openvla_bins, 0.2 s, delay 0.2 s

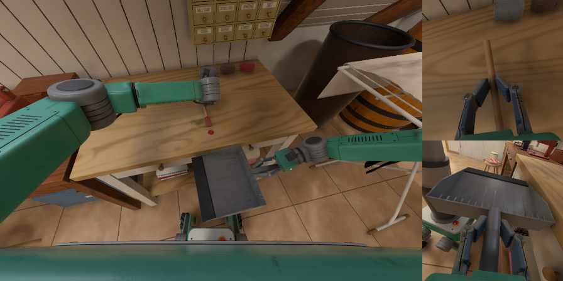R 184 120 553, -88 41 22, -24 -80 55, 22. L -43 -214 687, -18 -20 96, 97 -21 14, 14. Base. Head 0 55. Camera 496, 0 -57 -82

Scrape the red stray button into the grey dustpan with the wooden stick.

128 128 128 128 128 128 0 132 142 118 128 128 128 2 128 128 128 128 128
